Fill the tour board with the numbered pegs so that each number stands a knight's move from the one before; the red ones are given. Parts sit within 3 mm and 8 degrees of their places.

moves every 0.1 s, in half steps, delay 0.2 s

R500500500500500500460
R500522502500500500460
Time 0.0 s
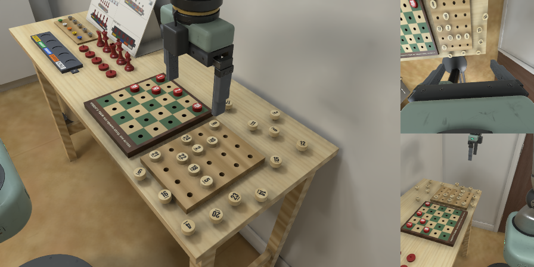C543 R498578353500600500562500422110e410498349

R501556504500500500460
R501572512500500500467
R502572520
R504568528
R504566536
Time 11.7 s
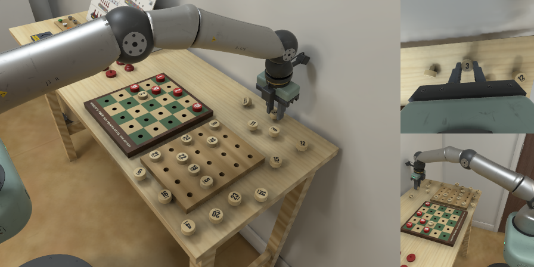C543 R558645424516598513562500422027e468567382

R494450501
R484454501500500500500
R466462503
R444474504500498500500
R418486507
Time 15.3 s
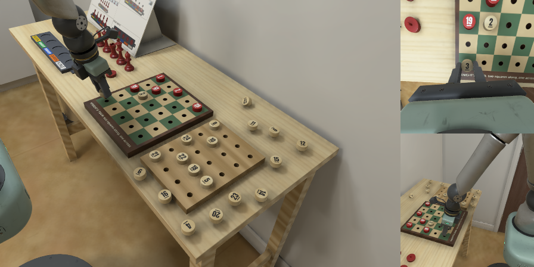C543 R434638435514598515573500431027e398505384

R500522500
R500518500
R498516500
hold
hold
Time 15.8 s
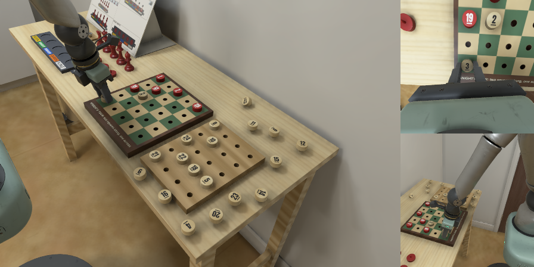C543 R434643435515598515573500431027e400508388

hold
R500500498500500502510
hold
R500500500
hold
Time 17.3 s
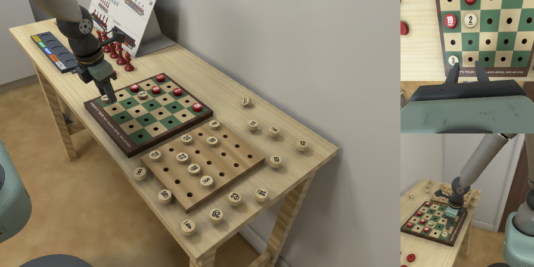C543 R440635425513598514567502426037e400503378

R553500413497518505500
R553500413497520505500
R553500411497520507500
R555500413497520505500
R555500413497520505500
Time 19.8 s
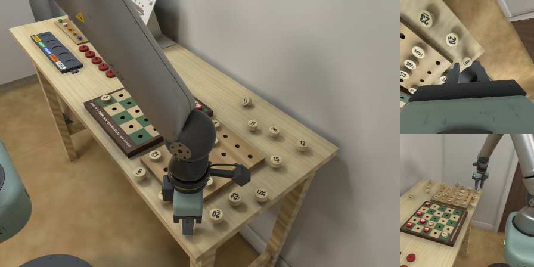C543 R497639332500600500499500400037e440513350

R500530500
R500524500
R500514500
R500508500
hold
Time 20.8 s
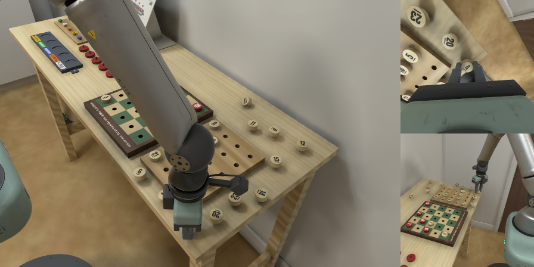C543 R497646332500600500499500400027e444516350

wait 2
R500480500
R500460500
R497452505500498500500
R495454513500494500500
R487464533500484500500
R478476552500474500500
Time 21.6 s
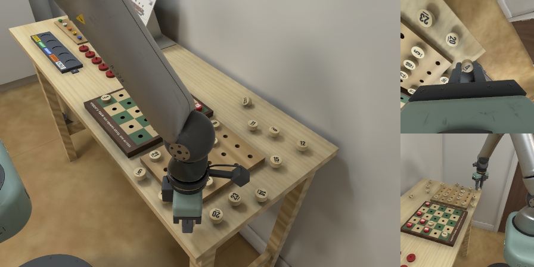C543 R497639332500600500500500400027e439512350

R469488574500466500500
R462496590500458500500e465484530
R459500597500454500500
R459500597500454502500
R459500595500456502500
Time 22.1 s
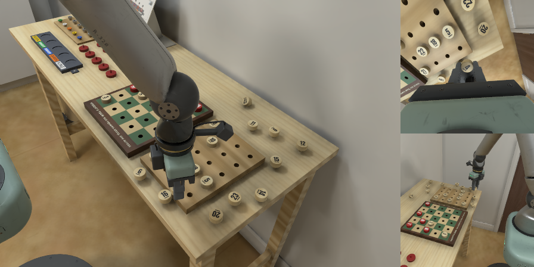C543 R490633349500600500527500404027e429507355

R459500597500456500500
R459500597500454500500
R459500597502454500500
R459500597502456500500
R459500597500456500500
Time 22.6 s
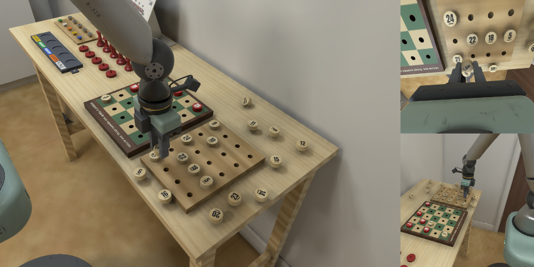C543 R478633376500600500565500424027e422505362

R459500597500454500500
R459500597500454500500
R459502597500456502500
R461506594500456502500
R466512581502462500500
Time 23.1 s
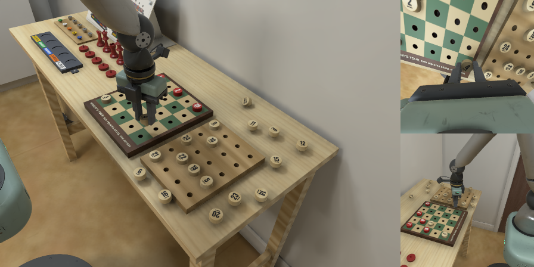C543 R467633403500600500591499460027e419505370

R473514565502470500500
R481514545500478500500
R489510527500488500500
R494506511
R498502502502498500500
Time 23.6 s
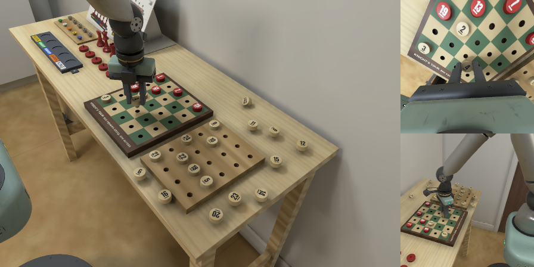C543 R459636423500600500600500491027e419509379

R500500500
R500500500500500500500
R500502500
R502514500
R502526500
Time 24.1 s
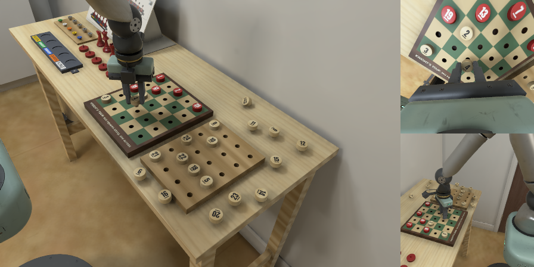C543 R458637424500600500600500494027e420509379

R500528500
R500524498
R500518500
R500516500
hold
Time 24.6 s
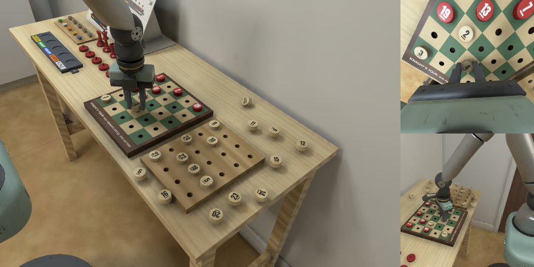C543 R458642424500600500600500494027e422512382

R500502500
hold
hold
R500500500500500500510
hold
hold
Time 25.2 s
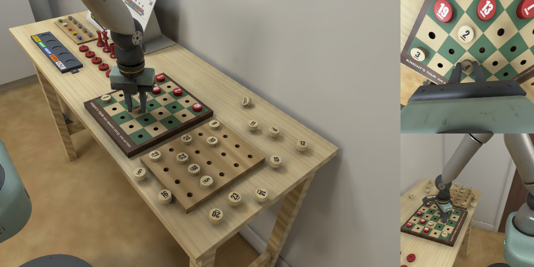C543 R458645424500600500600500494027e423513383

hold
R500498500
R500486500
R500470500
R503464495500502500500
R510468488500504500500
R522476471500510500500
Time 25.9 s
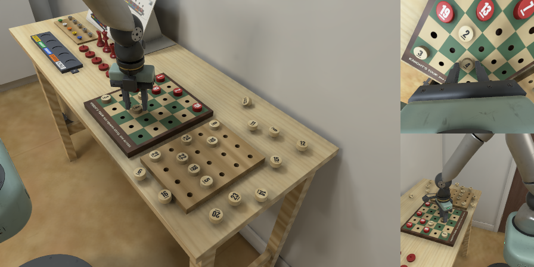C543 R458641424500600500600500494037e422511382

R537484451500516500500
R551492432500522500500
R562498417500528500500
R567500412500530500500
R567500412500530500500
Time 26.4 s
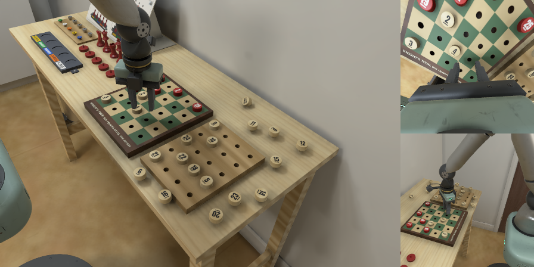C543 R466635414500600500598500482037e422508374

R567500412498528500500
R567500412498528500500
R565502413500530500500
R567500412500530500500
R567500412500530500500e531514481
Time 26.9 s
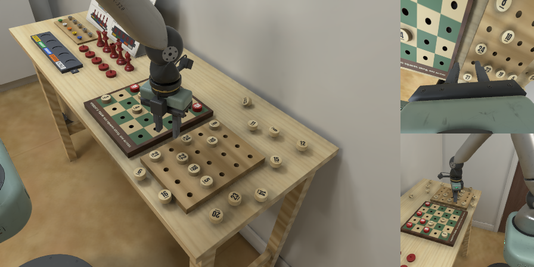C543 R485635389500600500589500455037e429509366

R564502415500528498500
R556504427500524498500
R546506439500520500500
R531510461500514500500
R516512478500508500500
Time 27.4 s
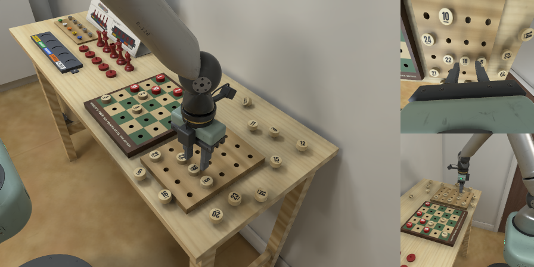C543 R502636366500600500574500432037e438513359

R508508490
hold
hold
hold
R498512500
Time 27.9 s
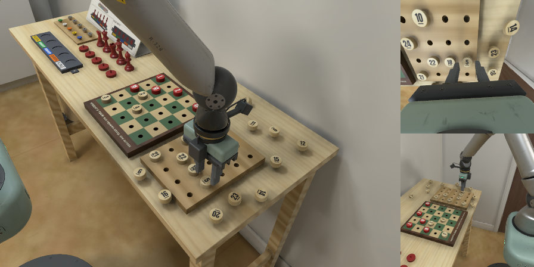C543 R507638359500600501569501427037e442516357

R498526500
R500530500
R500524500
R500516500
hold
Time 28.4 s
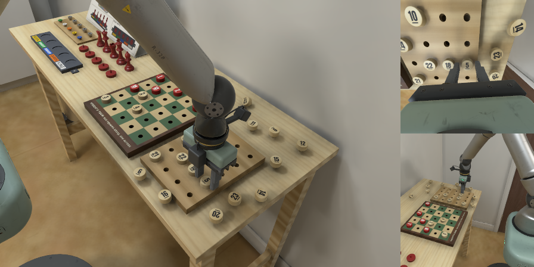C543 R507643359500600500569501427037e445518358

hold
R500500500498500498463
hold
R500500500500500500500
hold
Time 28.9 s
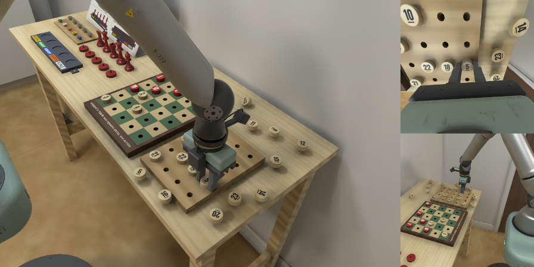C543 R507644359500600500569499427027e446519358

hold
hold
R500480500
R498460500
R495452503
R489456508
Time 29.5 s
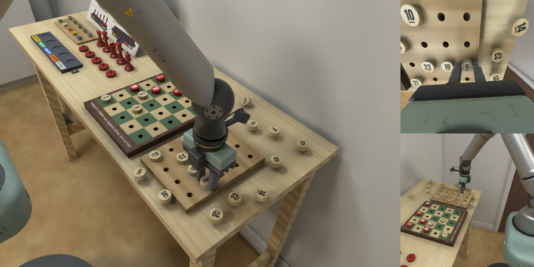C543 R507643359500600500569500427027e445518358

R478470521
R464484534
R449494548
R434500557
R429500562
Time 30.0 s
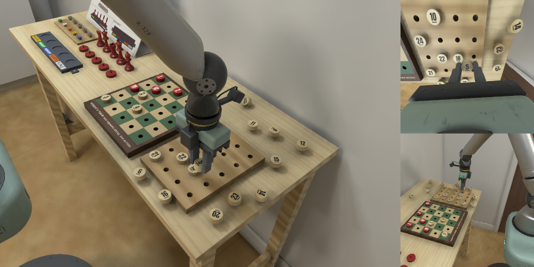C543 R502633364500600500569500427027e436512359

R431500561
R431500561500502502500
R431500561
R431504561
R433506561
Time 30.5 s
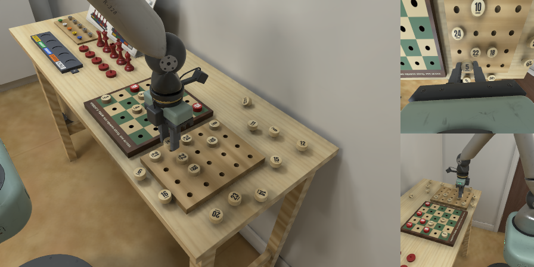C543 R483633381500600500568500427027e425507364

R442510553
R454514542
R469514527
R481510516
R491506508
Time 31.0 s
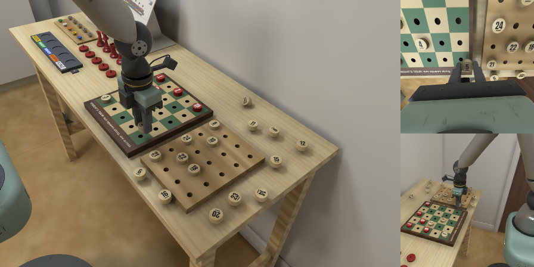C543 R466635396500600500568500427027e418505370

hold
hold
hold
R500514500500498500500
R500528498
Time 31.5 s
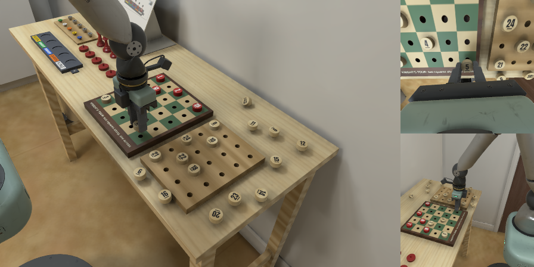C543 R464637398500600500568500427027e418505371

R500530498500498500500
R500522500
R500518500
R500516500500500500500
R500510500
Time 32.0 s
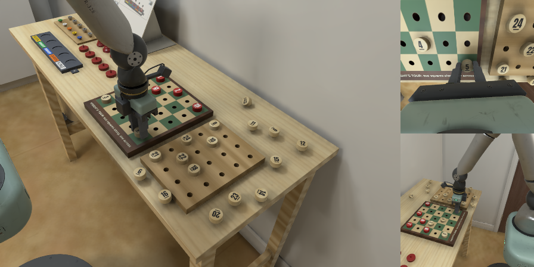C543 R464643398500600500569500428027e421508374

hold
hold
R500500500500500500510
hold
hold
hold
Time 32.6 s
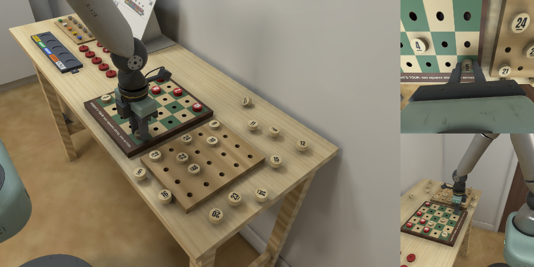C543 R464644398500600500569500428032e423509375

R500492500
R500478500
R502468498
R501464494
R502470481500498500500
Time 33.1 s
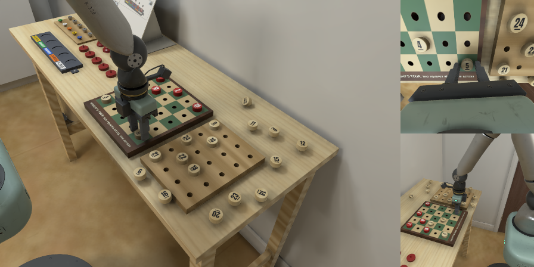C543 R464642398500600500569500428037e421508374

R505480464
R507490447500496500500
R508496433500494500500
R511500424500494500500
R512500420498494500500
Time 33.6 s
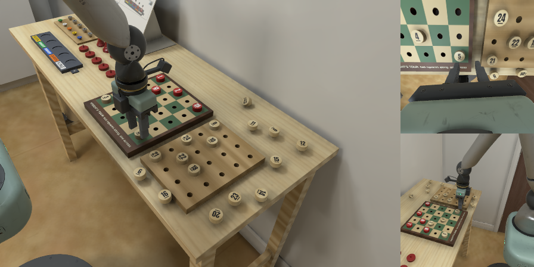C543 R465635390500600500570500429037e417504367

R511506428498494500500
R508514439500494500500
R507518454500496500500
R504516471
R501512485
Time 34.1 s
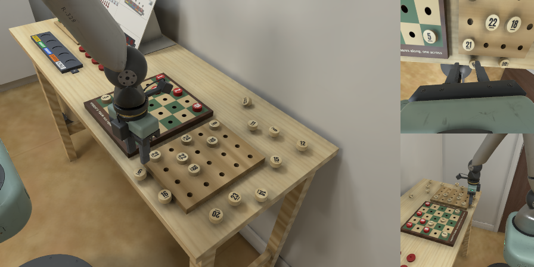C543 R467637370500600500575500433037e419502358

hold
hold
hold
R500514500
R500526500500498500500
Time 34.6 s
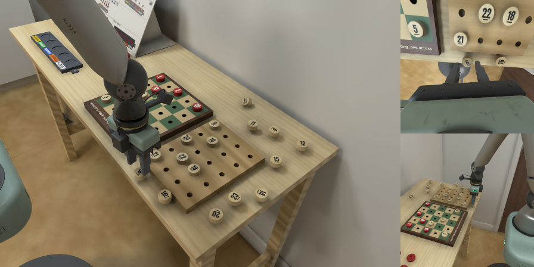C543 R468639366500600500575500434037e422503357

R500528500
R500524498
R500516498
hold
hold
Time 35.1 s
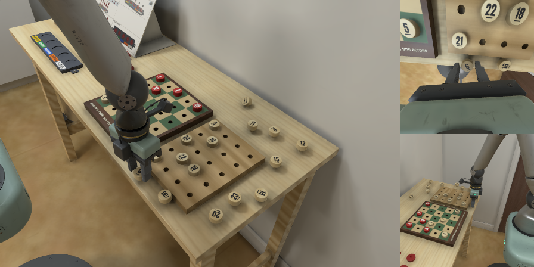C543 R468646366500600500576500434037e427506359

R500500502500500500463
hold
R500500500
hold
hold
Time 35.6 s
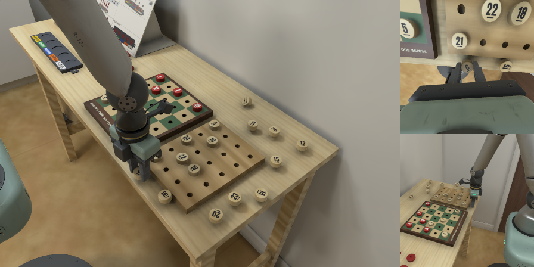C543 R468646366500600500576500434027e428506359

hold
R500480500
R500460500
R499452504500502500500
R503456514500504500500
R505464532500508500500
R506476548500514500500
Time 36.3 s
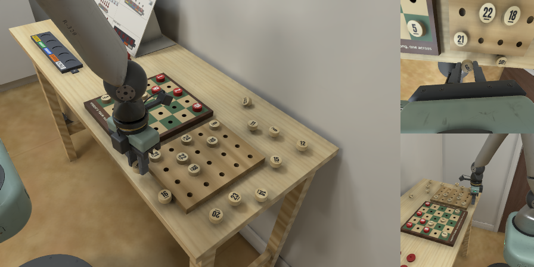C543 R468639367500600500575500434027e421503357

R509488570500520500500
R509496584500522500500
R511500590500524500500
R511500592500524500500
R511502592502524500500
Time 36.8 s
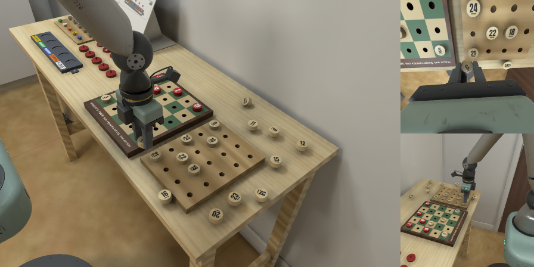C543 R470633382500600500565499424027e418503363

R511502590502526500500e505520554
R513502589500526500500e504524556
R511506590500524500500e505526554
R510512578502520500500
R507514562502516500500
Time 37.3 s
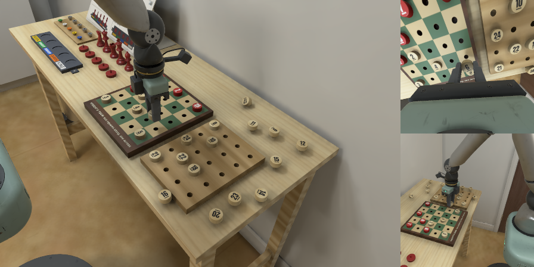C543 R473633407500600499544499410027e419508377

R504512540500512500500
R503510524500506500500
R502506510
hold
hold
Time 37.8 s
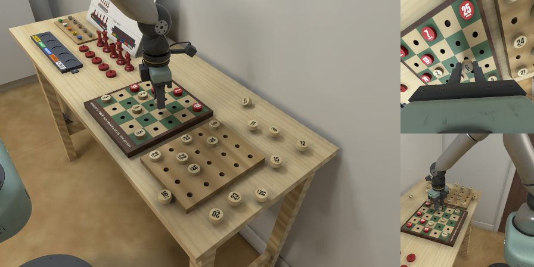C543 R475636422500600500531500405027e421514387

hold
R500514500
R500528500500498500500
R500530500
R500524500500498500500
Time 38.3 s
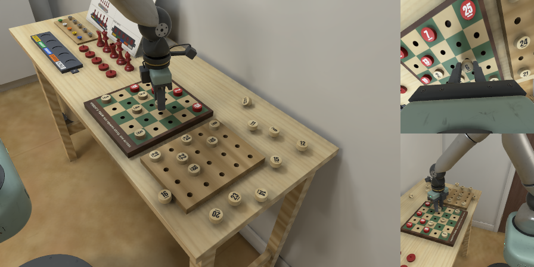C543 R475639423500600500531500405027e422515388

R500520500
R500516500
R500508500
R500502500
hold
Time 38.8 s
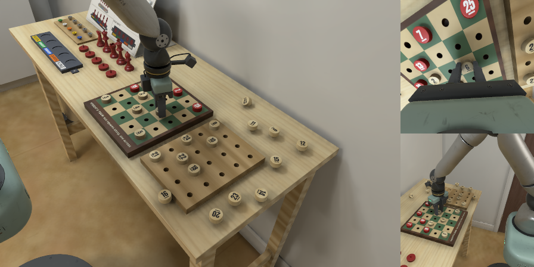C543 R475644423500600500533500405027e425518390

hold
R500502500500500500510
hold
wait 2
R500490500
R500476500
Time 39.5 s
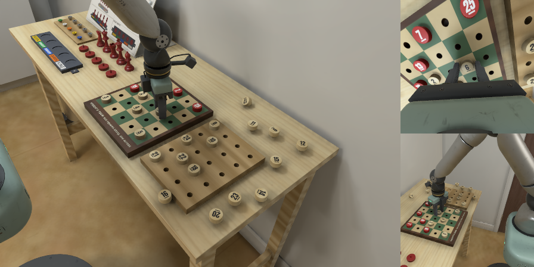C543 R475645423500600500533500405037e425518390

R502468500
R509466496500498500500
R523470491500496500500
R542480485500492500500
R563488479500488500500
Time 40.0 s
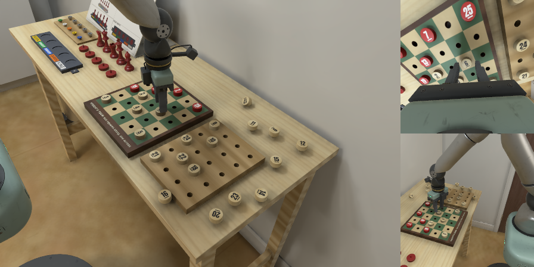C543 R477638422500600500534500406037e423515388

R582496472500486500500
R593500468500484500500
R597502465500482500500
R588502469500482500500
R574506474500486500500
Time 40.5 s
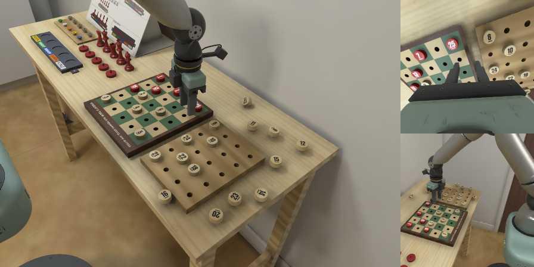C543 R497635415500600500545500411037e433519384

R555510480502490500500
R534512489502494500500
R517510494500498498500
hold
hold
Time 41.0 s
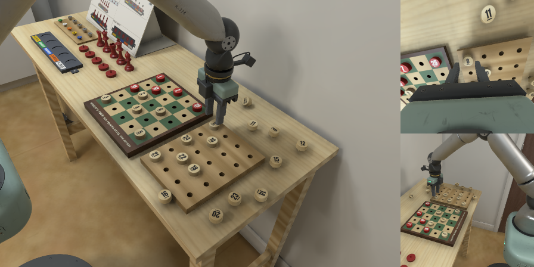C543 R513638409500600500554501416037e444526381

hold
R498512500
R498524500
R498528500
R500526500
R500516500
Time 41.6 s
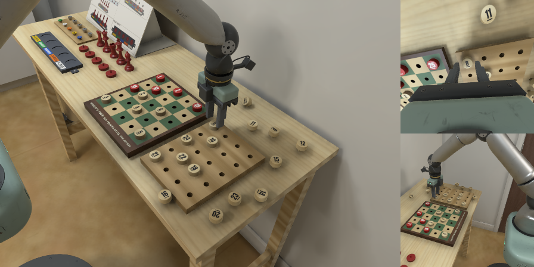C543 R513641409500600500554500416037e446528382

R500506500
hold
R500500500500498500463
hold
R500500500500500500500
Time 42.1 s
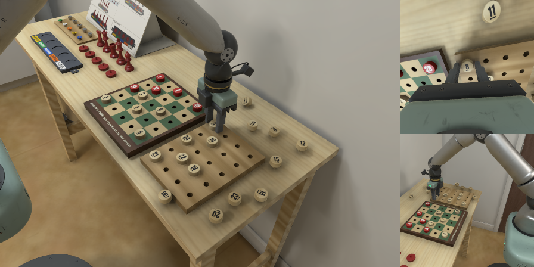C543 R513644409500600500554500416037e447530382

hold
hold
hold
R500480500
R500460500
R496452503
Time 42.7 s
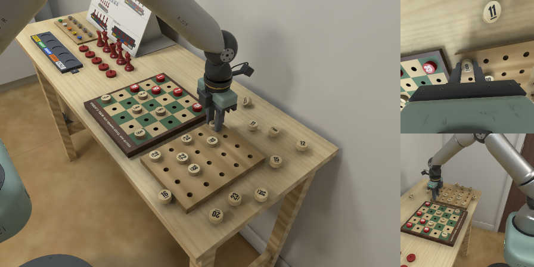C543 R513644409500600500555500416027e447530382

R492456510
R476468523
R461484537
R446496552
R435500561
